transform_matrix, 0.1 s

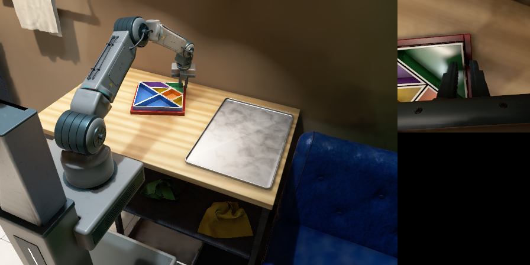R 758 -2 45, 21 11 -97, 39 -92 -2, 16. Base. Camera -472 -555 834, 73 27 -63, 38 -92 4
matrix: 0.897 0.389 0.212 0.758 0.375 -0.921 0.106 -0.002 0.236 -0.015 -0.972 0.045; gripper: 0.016
base: 0.000 0.000 0.000

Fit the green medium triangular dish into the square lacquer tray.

matrix: 0.897 0.389 0.211 0.757 0.374 -0.921 0.106 -0.002 0.236 -0.016 -0.972 0.071
